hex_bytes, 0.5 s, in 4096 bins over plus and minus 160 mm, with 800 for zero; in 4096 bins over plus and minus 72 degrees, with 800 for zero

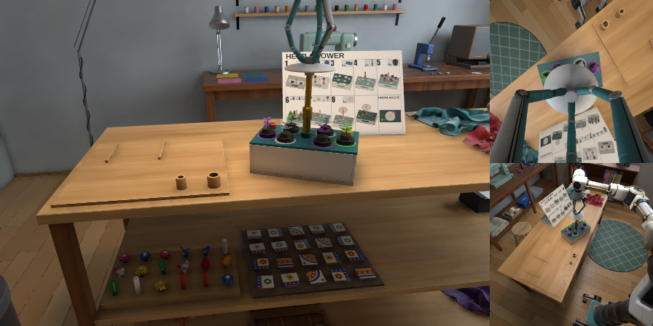R 159 114 873, 0 100 0, -50 0 86, 20, tips 0 -16 197, 14 9 197, -14 9 198. Base. Camera 408, -1 41 91, 100 2 0

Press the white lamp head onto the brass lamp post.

8047F97D680F7F97F0D10800800800800800800800800800800800800
